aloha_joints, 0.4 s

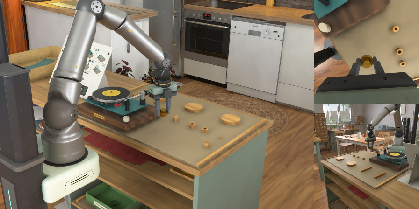R joints -23 29 -37 112 24 46 -98, 504 -62 110, 0 -1 -100, 94 -34 0, 36. Torso joints 508. Base. Camera -681 -1052 784, 70 60 -38, 66 -75 1
[-0.394, 0.508, -0.653, 1.954, 0.413, 0.811, -1.708, 0.33, 0.508, 0.000, 0.000, 0.000]

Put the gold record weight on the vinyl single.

[-0.594, 0.460, -0.655, 1.926, 0.357, 0.873, -1.467, 0.26, 0.507, 0.000, 0.000, 0.000]
